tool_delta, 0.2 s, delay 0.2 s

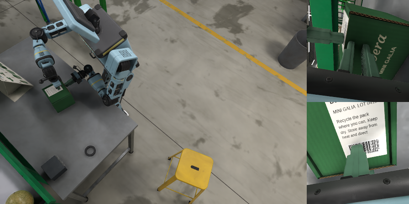R -594 1492 876, -1 100 0, -63 -1 78, 0. L -550 1524 927, -77 17 -62, 13 99 11, 14. Base. Camera 1647, 8 88 47, 100 -9 0

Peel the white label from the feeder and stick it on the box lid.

R488500486500499500538 L500500501499500500499
